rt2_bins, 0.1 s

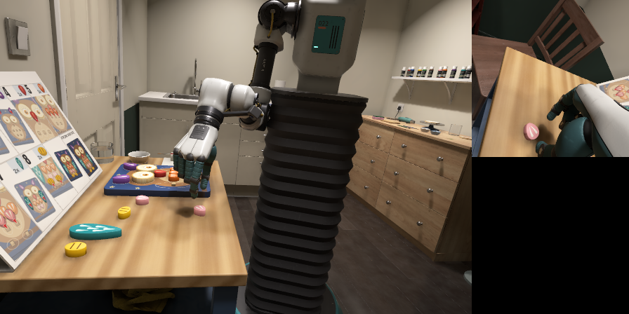R 508 -256 59, 0 0 -100, 100 -8 0, 21, tips 15 22 124, 15 72 126, 6 43 74, -10 40 66, -21 39 60. Base. Camera 1055 -88 305, -95 -16 -28, -20 98 9

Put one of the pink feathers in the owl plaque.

0 128 129 126 127 128 128 199 128 128 128 128 128 128 128 128 128 128 128 128 128 128 128 128 128 128
